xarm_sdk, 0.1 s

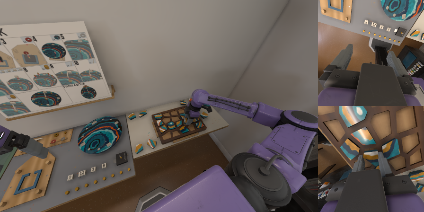R 417 -385 56, 5 11 -99, 92 -40 0, 38. L 373 276 312, 0 0 -100, 0 -100 0, 94. Base. Camera 123 -35 632, 62 -30 -73, -43 -90 0
right.set_servo_cartesian([417.1, -385.0, 56.0, -179.9, -6.8, 66.2])
right.set_gripper_position(347)
left.set_servo_cartesian([373.1, 275.5, 312.0, -180.0, 0.0, 0.0])
left.set_gripper_position(850)
base.move(0.0, 0.0, 0.0)

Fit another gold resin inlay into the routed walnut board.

right.set_servo_cartesian([416.8, -385.1, 53.8, -179.8, -6.8, 66.1])
right.set_gripper_position(263)
left.set_servo_cartesian([372.9, 275.7, 312.1, -180.0, 0.0, 0.0])
